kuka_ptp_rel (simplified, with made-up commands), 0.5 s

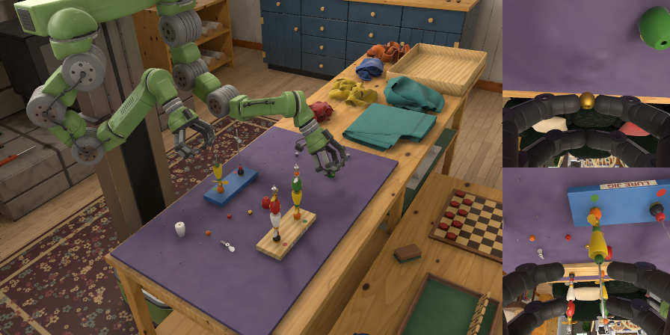R joints -49 -53 67 118 16 -130 -6, 365 -63 984, 63 -4 -78, 6 100 0, 36, tips 19 -26 131, 18 26 131, -18 26 131, -18 -26 131. L joints -4 5 49 55 19 -84 -59, 711 173 894, 63 3 -78, -5 100 0, 10, tips 18 13 131, 18 -13 131, -18 -7 130, -18 7 130. Torso joints 666. Base. Camera 1180 -847 1679, -52 64 -57, 81 59 -7

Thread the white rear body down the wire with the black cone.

R: PTP_REL {A1 4.15, A2 -0.76, A3 -3.09, A4 -5.36, A5 -2.42, A6 -8.58, A7 28.28}
L: PTP_REL {A1 -7.75, A2 -24.06, A3 16.29, A4 22.55, A5 5.53, A6 -20.26, A7 11.33}
L: GRIP(0.0)
SET_torso({t1 -1.1})
